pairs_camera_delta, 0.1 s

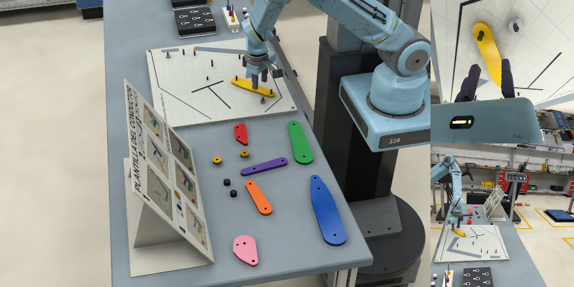R 128 -184 1803, 3 76 64, -61 52 -59, 40. Base. Camera 1061, -5 -77 -64

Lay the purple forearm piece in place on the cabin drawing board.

position x=-2 y=-2 z=-27 rotation rx=+0.1 ry=+5.5 rz=+4.2
